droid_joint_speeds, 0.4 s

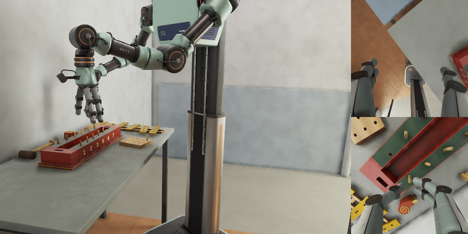R joints -26 53 94 54 -65 3, 303 -491 903, 2 4 -100, 100 0 2, 14, tips 0 -16 145, 12 15 146, -12 14 146. L joints 38 -10 67 -8 -105 94, 600 154 1055, 0 0 -100, 0 -100 0, 126, tips 0 75 145, 12 -74 147, -12 -74 147. Torso joints 916. Base. Camera 923 969 1222, -63 -75 -20, -77 64 2

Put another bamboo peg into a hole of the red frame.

[0.52, -0.33, -0.30, -0.26, -0.70, -0.22, 0.89, 0.000, 0.000, 0.000, 0.000, 0.000, 0.000, 0.000, 0.000, 0.000, -0.01, 0.00, 0.02, 0.00, -0.01, 0.00, 0.00, 0.000, 0.000, 0.000, 0.000, 0.000, 0.000, 0.000, 0.000, 0.000, 0.000, 0.000, 0.000, 0.000]
